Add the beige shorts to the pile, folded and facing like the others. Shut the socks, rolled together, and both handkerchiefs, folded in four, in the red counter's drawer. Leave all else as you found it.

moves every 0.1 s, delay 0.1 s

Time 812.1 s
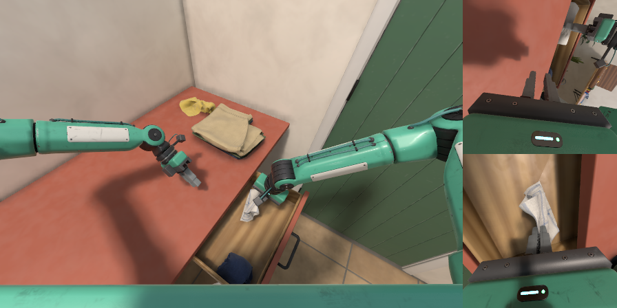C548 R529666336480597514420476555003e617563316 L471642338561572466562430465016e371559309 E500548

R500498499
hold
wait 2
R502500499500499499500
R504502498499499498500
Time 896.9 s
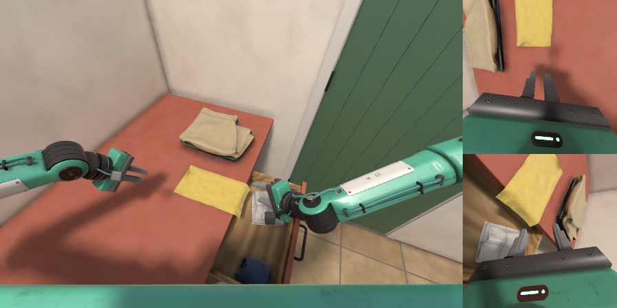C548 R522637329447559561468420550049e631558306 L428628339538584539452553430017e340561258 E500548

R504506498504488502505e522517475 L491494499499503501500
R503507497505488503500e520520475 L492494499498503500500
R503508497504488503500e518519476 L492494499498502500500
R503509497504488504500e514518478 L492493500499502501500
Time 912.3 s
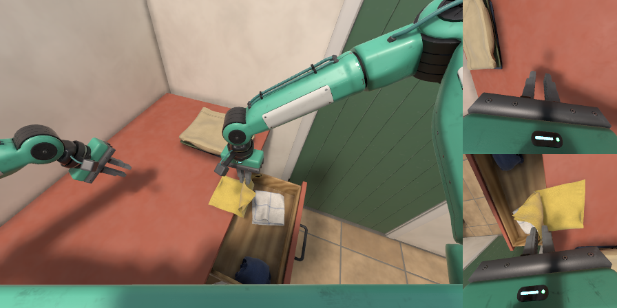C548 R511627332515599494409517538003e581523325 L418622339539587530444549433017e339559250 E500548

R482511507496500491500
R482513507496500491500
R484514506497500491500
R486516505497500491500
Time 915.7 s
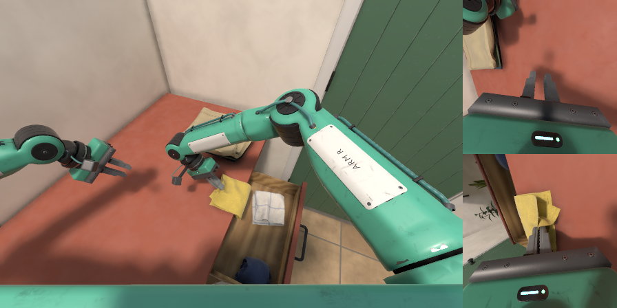C548 R492651340559577475429564530002e538563329 L418622339539587530444549433017e339559251 E500548

R501497499500500500517
R501497499
R500496499
R497493500
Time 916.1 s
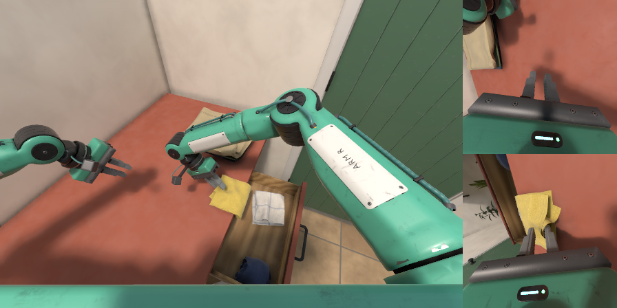C548 R492650340559577475429564530019e538562329 L418622339539587530444549433017e339559251 E500548

R494490502
R491486503
R489484504
R488483504
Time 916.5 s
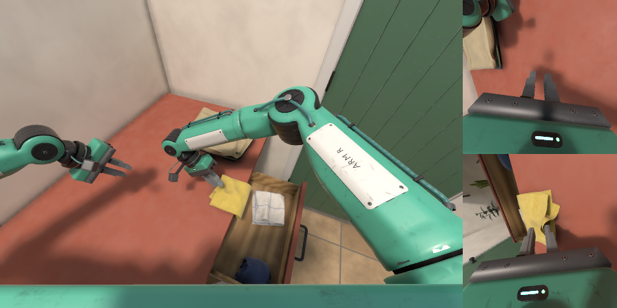C548 R489646341559577475429564530019e536561329 L418622339539587530444549433017e339559251 E500548

R489483503
R493489502
hold
hold
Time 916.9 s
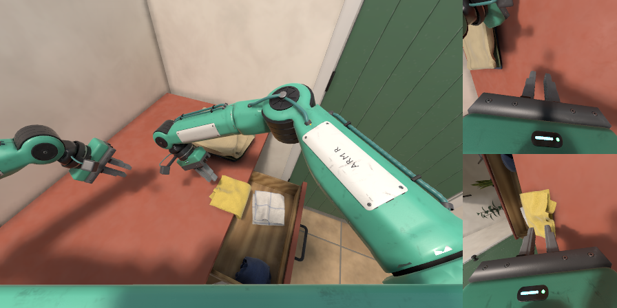C548 R485640343559577475429564530019e533559328 L418622339539587530444549433017e339559251 E500548

R502499499
hold
hold
R504497498501500502500
R507495496502500504503
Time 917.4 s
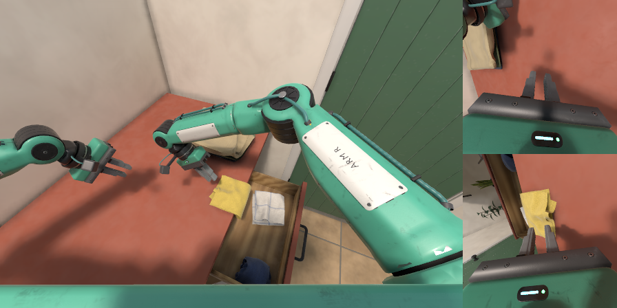C548 R485640343559577475429564530019e533559328 L418622339539587530444549433017e339559251 E500548

R511493495503500506500e520484505
R513491494503500508503
R515489493504500510500
R517488492505500512503
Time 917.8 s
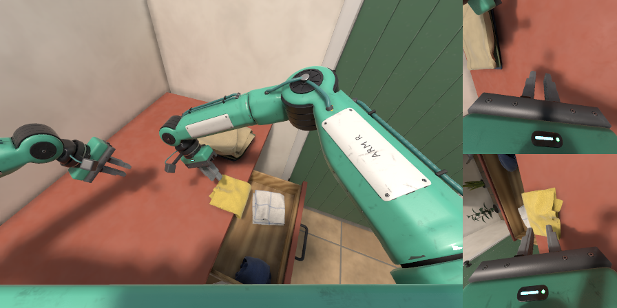C548 R489636341551583479423555532024e541552330 L418621339539587530444549433017e339559250 E500548

R518489491505500513500
R518490491505500513503
R517494492505500512500
R516497493505501512503
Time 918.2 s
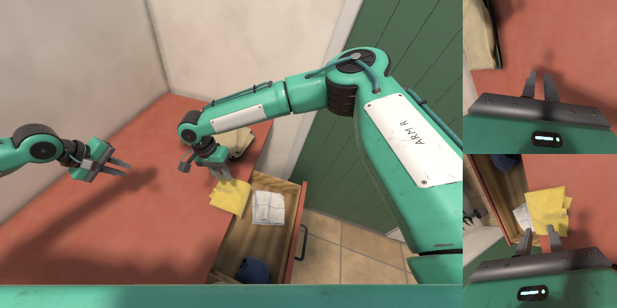C548 R496632338534593486414537536030e560544332 L418621339539587530444549433017e339559250 E500548

R515499493505500513500e537495498
R515500494505500513503e538494496
R515501494505500513500
R514501493505500512503
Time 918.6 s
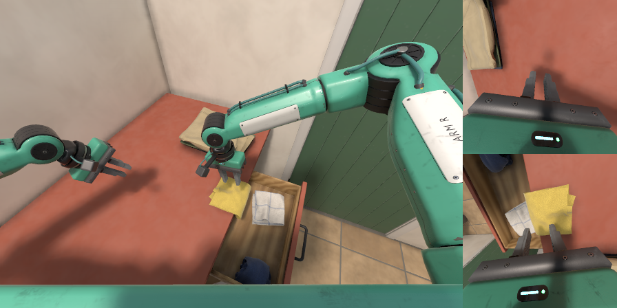C548 R502633335516598494409517538036e577541331 L418622339539587530444549433017e339559250 E500548

R514500493505500512500
R513500494505500513503
R513500494505500513500
R513500494505500512503
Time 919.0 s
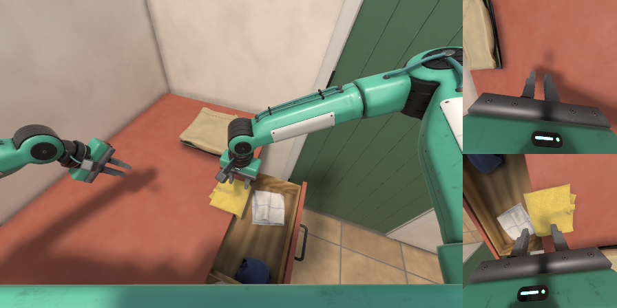C548 R507633333500600501408499539042e593542327 L418621339539587530444549433017e339559250 E500548

R512501495505500512500
R511501495505500513503
R511500495505500513500
R511500495505500512503
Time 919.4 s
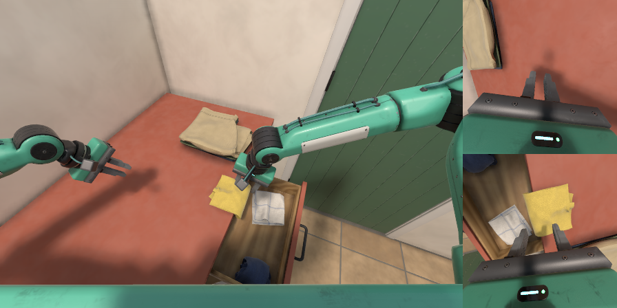C548 R512634331481598509410479538048e609546321 L418621339539587530444549433017e339559250 E500548

R511500495505500512500
R511501495505500513500e532513479
R511503495505500513500
R511504495505500513505
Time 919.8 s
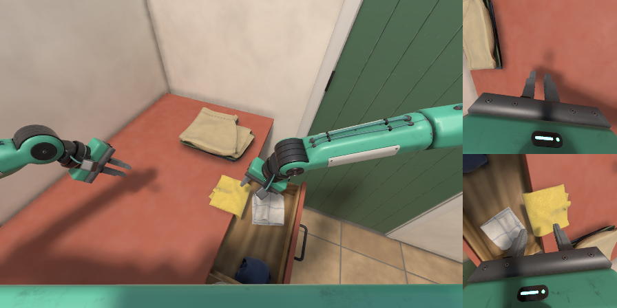C548 R516634329461591517417458535051e623551312 L417622339539587530444549433017e339559250 E500548

R511507495505500513500
R511508495506500513500
R510509495506500512500
R509509496505500512505
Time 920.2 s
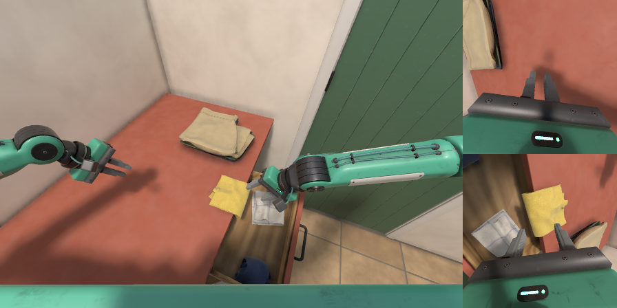C548 R521637327445580524426440531056e636560301 L417622339539587530444549433017e339559251 E500548

R507511496505500513500
R506511497505500513500
R504511498505500513500
R501510499506500513503
